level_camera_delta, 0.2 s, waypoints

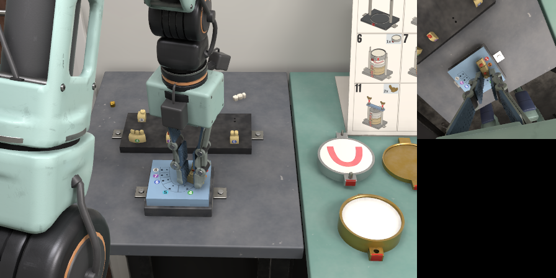R -45 641 676, 0 100 0, 93 0 -37, 15. Base. Camera 701, -2 65 76, 100 3 0

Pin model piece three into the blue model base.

R500501500500500500510 B500500500
